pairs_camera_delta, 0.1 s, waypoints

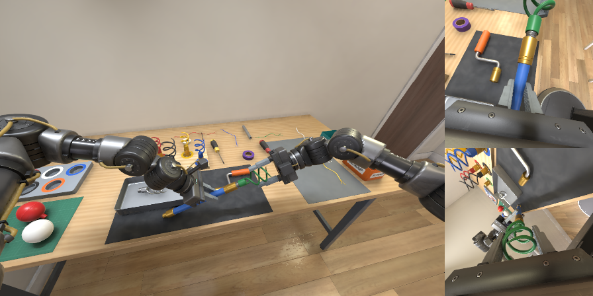R 114 97 548, -89 42 15, 45 88 17, 54. L -33 166 571, 62 47 63, 20 68 -70, 21. Base. Camera 580, 0 -79 -61

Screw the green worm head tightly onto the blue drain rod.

R: position x=-1 y=+0 z=-1 rotation rx=-28.8 ry=+14.2 rz=+4.6 grip=-14 | L: position x=+0 y=+0 z=+0 rotation rx=-0.3 ry=-0.6 rz=+0.3 grip=-14 | base forward=+0 left=+0 turn_left=+0.0
